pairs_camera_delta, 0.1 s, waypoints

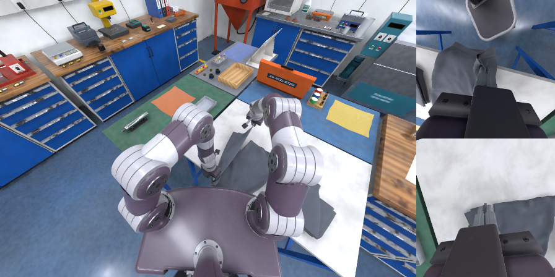R 296 -96 888, 24 27 93, 78 52 -35, 6. L 28 216 780, 16 65 75, -77 -40 50, 3. Base. Camera 1691, 0 -55 -84

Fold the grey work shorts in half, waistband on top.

R: position x=+1 y=+0 z=+0 grip=+1 | L: position x=+0 y=+0 z=+0 rotation rx=-0.1 ry=-0.3 rz=-0.3 grip=-3 | base forward=-34 left=-44 turn_left=-0.6
